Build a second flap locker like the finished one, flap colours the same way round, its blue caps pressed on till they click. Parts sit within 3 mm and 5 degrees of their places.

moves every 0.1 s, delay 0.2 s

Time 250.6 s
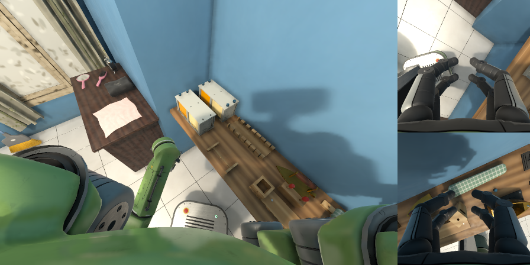C557 R657627234522597503522498402030t518477647i518523647m482523647r482477647e577605234 L461666315492597524544482588020t519518647i518482647m482482647r482518646e439627231

R500541468500505501500
R499542469501505499500e490521492 Le500499500
R498543475501504498500
R498542482500503498500
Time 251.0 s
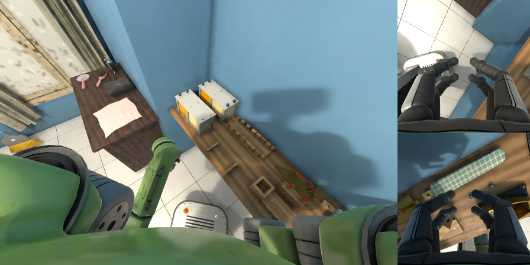C557 R657645221519598503515500401030t518477647i518523647m482523647r482477647e575612230 L461665315492597524544482588020t519518647i518482647m482482647r482518646e439626231

R498534491
R498524498500501499500
R499512500
hold
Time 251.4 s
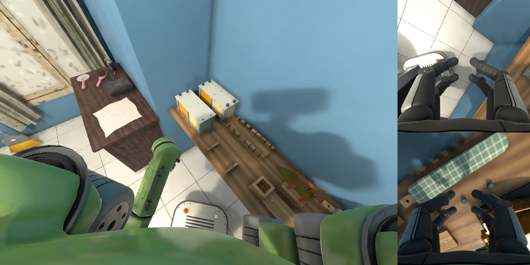C557 R657661216520598503512500401030t518477647i518523647m482523647r482477647e571620229 L461665315492597524544482588020t519518647i518482647m482482647r482518646e439626231

hold
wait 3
R498499501
R497499501
hold
